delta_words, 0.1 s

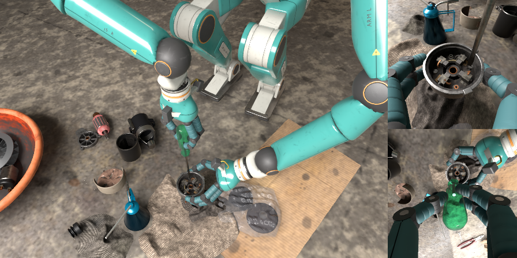R -48 571 435, 2 100 -2, 82 -3 -57, 13, tips 0 -15 145, 12 12 145, -12 18 146. L -34 764 408, -87 49 -3, -2 1 100, 72, tips 0 46 145, 12 -43 146, -12 -43 146. Camera 846, -3 78 63, 100 4 0

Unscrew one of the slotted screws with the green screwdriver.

R left 2 tipaway 1 cw 27 tipright 1 close 13t500527486i500480490m500473487 L right 2 away 1 ccw 3 close 15t500466492i500529495m500528495
